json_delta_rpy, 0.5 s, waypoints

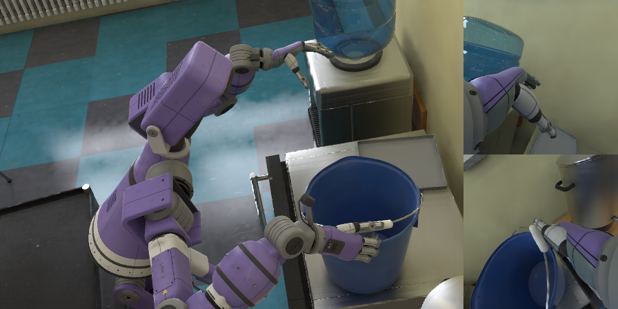R 494 -303 295, 36 75 -55, 77 -57 -28, 0, tips 64 96 80, 23 80 105, 4 84 111, -14 78 106. L 506 249 330, 70 -50 -51, -70 -62 -35, 96, tips 15 12 123, 21 -106 124, 4 -106 125, -13 -107 122. Camera 346 -1193 1457, -7 71 -70, 98 -7 -17

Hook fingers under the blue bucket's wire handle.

{"right": {"position": {"x": -0.7, "y": 75.8, "z": 53.8}, "rotation": {"roll": 7.1, "pitch": 0.0, "yaw": 0.4}, "thumb": {"thumb_x": 0.4, "thumb_y": -0.3, "thumb_z": 0.1}, "index": {"index_x": 0.1, "index_y": 0.4, "index_z": 0.2}, "middle": {"middle_x": 0.1, "middle_y": -0.2, "middle_z": 0.0}, "ring": {"ring_x": 0.3, "ring_y": 0.9, "ring_z": 0.9}}, "left": {"position": {"x": -0.2, "y": 0.3, "z": 0.1}}}
